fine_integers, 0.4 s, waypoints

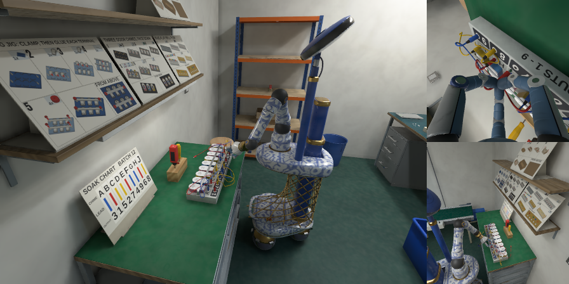R 406 195 94, 62 -56 -55, 39 83 -41, 1, tips 0 -8 133, 7 4 130, -7 7 134. Base. Camera 176 1577 837, 22 -87 -43, -97 -24 0
40626,19498,9356,2499,22293,-7103,116,0,-822,13319,657,373,12958,-709,698,13384,0,0,0

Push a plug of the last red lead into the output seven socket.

40835,19533,9063,2498,22177,-7138,0,0,-230,12921,462,265,12856,-10,-12,12781,0,4,1
